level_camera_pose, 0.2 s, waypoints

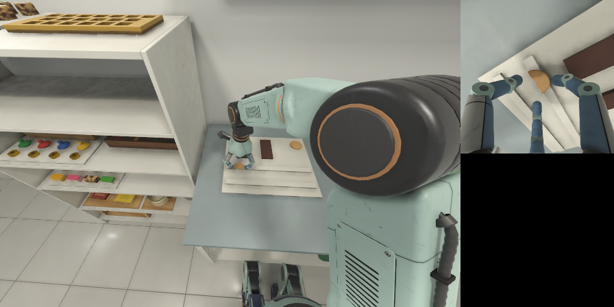R 37 526 391, 0 100 -1, 89 1 46, 56, tips 0 -36 147, 31 18 146, -31 18 147. Base. Camera 1400, 0 76 64, 100 0 0
R509631348500600499589501546056t500500500i500500500m500500500 B500500500

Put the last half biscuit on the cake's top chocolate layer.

R510637348499600499589501545056
